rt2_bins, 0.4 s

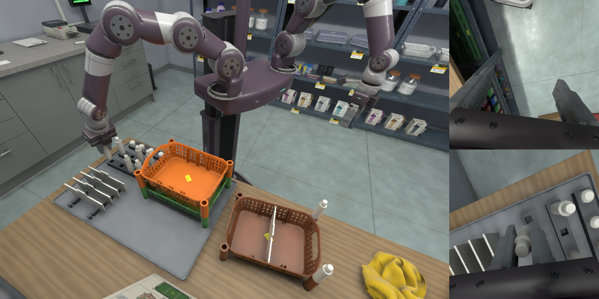R -180 -612 115, -31 -7 -95, -17 99 -1, 22. L 423 158 253, 0 0 -100, 0 100 0, 94. Base. Camera 567 -671 680, -52 51 -68, 67 74 5

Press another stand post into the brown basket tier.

0 207 120 161 128 128 151 254 129 128 128 128 128 128 0 128 128 128
